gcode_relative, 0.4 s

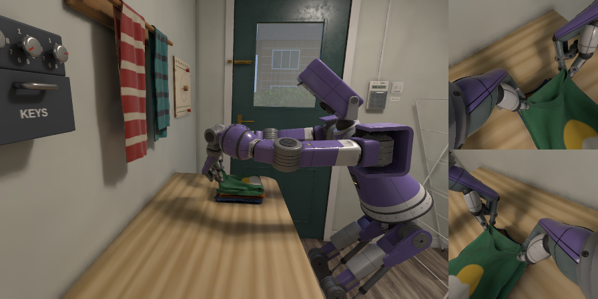R 634 -95 92, -56 36 -74, 82 39 -42, 0, tips 15 37 125, 17 51 126, 6 45 63, -10 43 56. L 630 33 94, -53 -18 -83, -85 16 50, 0, tips 14 -41 126, 16 -54 126, 7 -45 63, -10 -43 56. Base. Camera 555 1020 449, 6 -98 -21, -100 -6 2

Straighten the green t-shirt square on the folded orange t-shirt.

T2 G91 G1 X1.7 Y0.8 Z0.6 A0.0 B0.0 C0.0 S0.6
